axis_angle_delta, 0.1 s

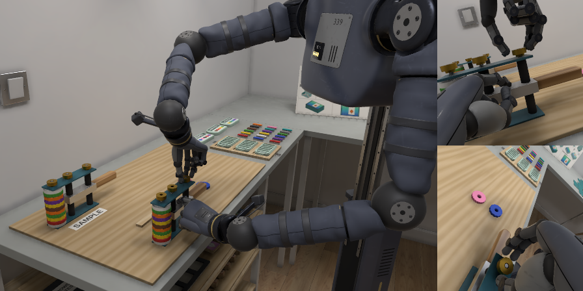R 424 -126 996, 0 0 -100, -65 -76 0, 28, tips 15 25 124, 24 68 125, 6 68 125, -9 40 66, -22 39 60. L 416 -59 893, 3 -69 -73, -64 54 -54, 0, tips 33 -78 94, 29 -110 121, 6 -40 64, -10 -37 59, -22 -38 54. Camera 623 767 1423, -29 -89 -35, -96 29 4

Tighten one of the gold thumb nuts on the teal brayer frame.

right position: 0.1 -0.1 -0.4; rotation: 0.00 0.01 -1.00 0.5; gripper: 2.0; thumb: 0.1 0.4 0.0; index: 0.0 -0.4 0.0; middle: 0.0 -0.5 -0.1; ring: 0.0 0.0 0.0; little: 0.0 0.0 0.0
left position: -0.2 0.3 -1.4; rotation: 0.84 0.55 -0.03 2.6; thumb: 0.0 0.0 0.0; index: -0.7 2.7 0.6; middle: 0.0 0.0 0.0; ring: 0.0 0.0 0.0; little: 0.1 0.1 0.0
